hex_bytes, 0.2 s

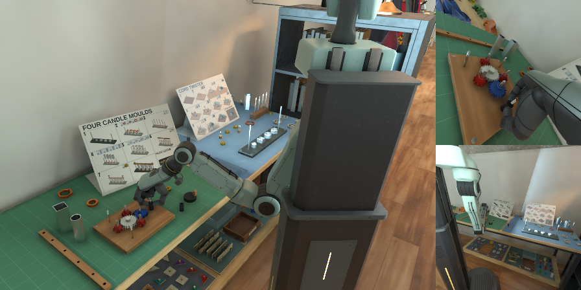R -232 788 963, -5 100 0, -100 -5 -1, 4, tips 23 39 128, 24 70 130, 8 54 76, -13 51 68. Base. Camera 821, 1 47 88, 100 -3 0

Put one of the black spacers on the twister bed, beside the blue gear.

800800800800800800FFF7F57D08127FD826810800800800800800800800800800
